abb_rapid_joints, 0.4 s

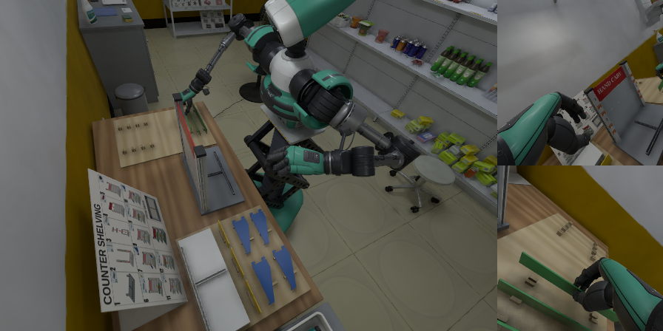R joints 88 99 -115 128 24 -34 67, 398 -360 812, 9 0 -100, 100 -2 9, 0, tips 15 41 124, 23 54 125, 6 54 125, -10 41 57, -21 39 52. L joints 123 138 -94 135 131 -61 -35, 304 350 1097, 35 -40 -85, -75 43 -51, 24, tips 15 -27 124, 24 -66 126, 6 -66 125, -10 -40 66, -22 -39 60. Torso joints 248. Base. Camera 601 677 1582, -35 -56 -75, -89 44 9
T_ROB_R: MoveAbsJ [87.8,98.9,-115.5,128.4,24.0,-34.1,66.7], vmax, fine, tool0;
T_ROB_R: g_MoveTo 0.0;
T_ROB_R: Set_thumb [14.9,40.9,124.0];
T_ROB_R: Set_index [23.4,53.5,125.5];
T_ROB_R: Set_middle [5.5,53.8,124.9];
T_ROB_R: Set_ring [-9.6,40.8,57.2];
T_ROB_R: Set_little [-21.1,39.4,52.2];
T_ROB_L: MoveAbsJ [123.3,138.1,-93.8,134.9,131.1,-61.0,-35.0], vmax, fine, tool0;
T_ROB_L: g_MoveTo 24.1;
T_ROB_L: Set_thumb [15.3,-27.2,124.3];
T_ROB_L: Set_index [23.9,-66.3,125.6];
T_ROB_L: Set_middle [6.2,-66.2,125.1];
T_ROB_L: Set_ring [-10.1,-40.0,65.8];
T_ROB_L: Set_little [-21.5,-38.7,59.6];
Set_torso [247.7];
Set_base [0.0,0.0,0.0];

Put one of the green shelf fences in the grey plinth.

T_ROB_R: MoveAbsJ [92.3,90.3,-104.1,127.3,42.2,-46.0,58.4], vmax, fine, tool0;
T_ROB_R: Set_thumb [17.1,57.8,117.4];
T_ROB_R: Set_index [21.2,43.5,121.5];
T_ROB_R: Set_middle [5.2,46.7,121.1];
T_ROB_R: Set_ring [-10.4,41.4,56.7];
T_ROB_R: Set_little [-21.0,40.1,51.7];
T_ROB_L: MoveAbsJ [123.4,138.1,-93.7,134.9,131.1,-61.0,-35.0], vmax, fine, tool0;
T_ROB_L: g_MoveTo 23.8;
T_ROB_L: Set_thumb [15.4,-27.2,124.3];
T_ROB_L: Set_ring [-10.2,-40.2,65.4];
T_ROB_L: Set_little [-21.3,-38.7,59.6];
